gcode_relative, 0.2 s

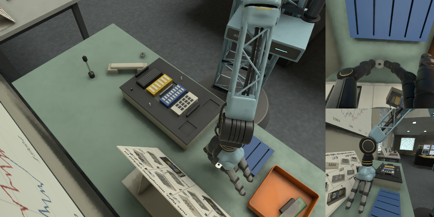R 754 111 43, 0 1 -100, 26 97 1, 20, tips 0 -23 175, 30 113 166, 0 20 177, -30 121 161. Base. Camera 1115 102 899, -46 -30 -84, -50 87 -3

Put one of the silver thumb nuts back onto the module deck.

G91 G1 X-12.0 Y-13.4 Z34.6 A-0.3 B0.4 C4.2 S5.5
